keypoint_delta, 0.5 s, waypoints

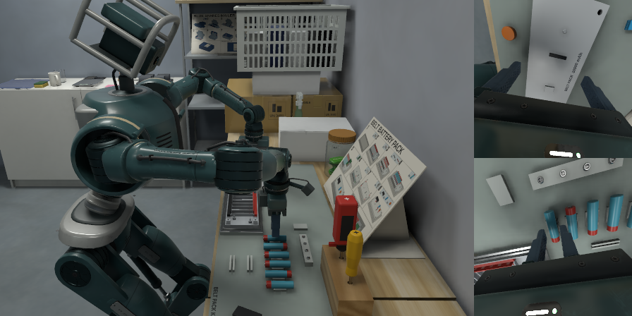R 98 594 920, 0 100 0, -3 0 -100, 26. L 55 596 1341, 0 100 0, 100 0 -8, 110. Base. Camera 643, 0 38 92, 100 1 0

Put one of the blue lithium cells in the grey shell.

R499519501500500500500500500 L500500500500500499500499499 B500500500
